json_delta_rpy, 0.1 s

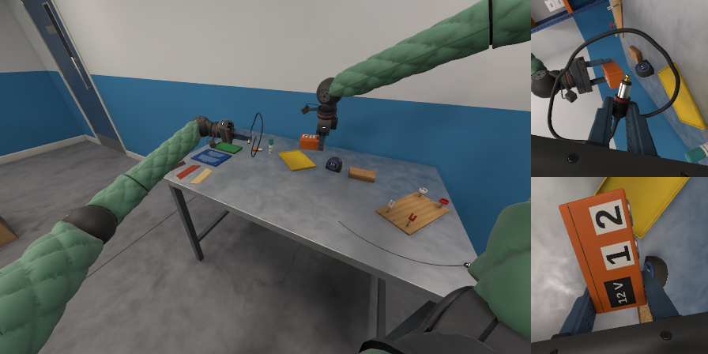R 714 -510 172, 14 -15 -98, 73 -66 21, 50. L 853 -231 189, -46 -87 -18, 58 -14 -80, 16. Camera 146 -37 476, 77 -30 -56, -36 -93 0

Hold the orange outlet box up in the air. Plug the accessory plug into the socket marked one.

{"right": {"position": {"x": -4.4, "y": 12.5, "z": -3.4}, "rotation": {"roll": 0.0, "pitch": 0.1, "yaw": 0.5}, "grip": 0.36}, "left": {"position": {"x": 1.3, "y": -11.8, "z": -0.8}, "rotation": {"roll": 0.6, "pitch": 1.4, "yaw": 0.0}, "grip": 0.00}}
